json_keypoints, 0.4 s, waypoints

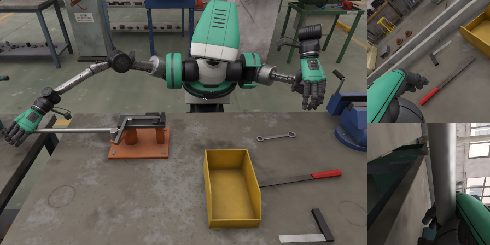R 581 -827 48, 29 -69 -66, 96 16 25, 20, tips 15 30 125, 21 65 125, 4 65 125, -12 66 122, -27 68 109. L 565 264 242, 1 0 -100, -100 0 -1, 96, tips 15 12 123, 21 -106 124, 4 -106 125, -13 -107 122, -28 -104 102. Camera 1270 -165 707, -77 1 -64, 1 100 0
{"right": {"points": [546.4, -743.6, 127.5, 561.5, -829.9, 43.1, 600.2, -823.4, 53.0], "thumb": [14.9, 29.6, 124.5], "index": [21.4, 65.1, 125.1], "middle": [4.2, 65.0, 125.3], "ring": [-12.5, 65.8, 121.8], "little": [-27.4, 67.7, 109.2]}, "left": {"points": [564.4, 264.2, 361.6, 507.2, 263.7, 241.2, 623.2, 264.2, 242.0], "thumb": [15.1, 12.0, 123.1], "index": [21.1, -105.7, 124.2], "middle": [4.0, -106.2, 125.3], "ring": [-12.5, -106.9, 121.5], "little": [-28.1, -104.4, 102.2]}}

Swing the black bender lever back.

{"right": {"points": [568.3, -736.6, 127.7, 582.5, -822.3, 44.0, 607.5, -819.6, 49.3], "thumb": [16.4, 38.0, 124.2], "index": [21.4, 64.3, 125.1], "middle": [4.2, 65.1, 125.3], "ring": [-12.4, 65.9, 121.7], "little": [-27.0, 67.0, 109.2]}, "left": {"points": [565.2, 264.3, 360.9, 507.7, 263.8, 240.7, 623.7, 264.2, 241.1]}}
